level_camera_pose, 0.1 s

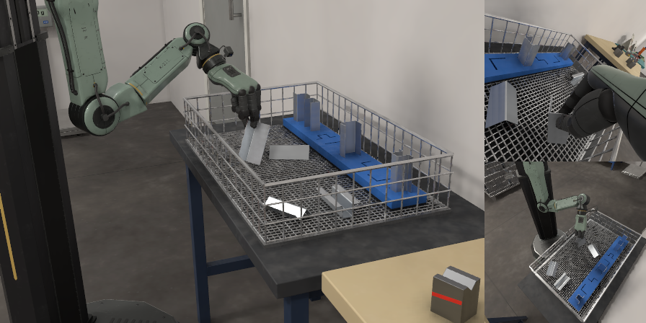R 0 504 1586, 15 99 -4, 71 -14 -69, 0, tips 19 46 149, 22 64 150, 8 53 83, -13 49 74. Base. Camera 644, -1 36 93, 100 4 0
R500626646515599496571486431000t500500500i500500500m500500500r500500500 B500500500

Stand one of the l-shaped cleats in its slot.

R501624647516599496569486429000t502509498i501492498r500501499
